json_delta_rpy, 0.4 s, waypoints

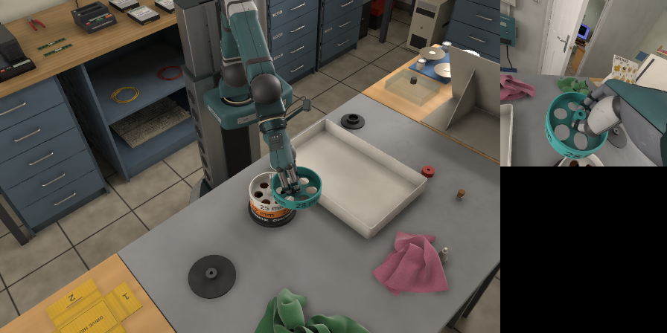R 684 -167 177, 30 17 -94, 79 -60 14, 14, tips 15 30 124, 21 60 125, 4 57 125. Base. Camera 1242 -551 930, -63 31 -71, 49 87 -7

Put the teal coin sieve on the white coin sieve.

{"arm": {"position": {"x": -92.1, "y": -16.1, "z": -13.6}, "rotation": {"roll": 0.5, "pitch": 2.0, "yaw": -4.6}, "grip": 0.00, "thumb": {"thumb_x": 1.0, "thumb_y": 13.1, "thumb_z": -3.9}, "index": {"index_x": -0.6, "index_y": -8.3, "index_z": -2.8}, "middle": {"middle_x": 0.6, "middle_y": -4.3, "middle_z": -1.6}}, "base": {"forward": 0.1, "left": 0.0, "turn_left": 0.0}}
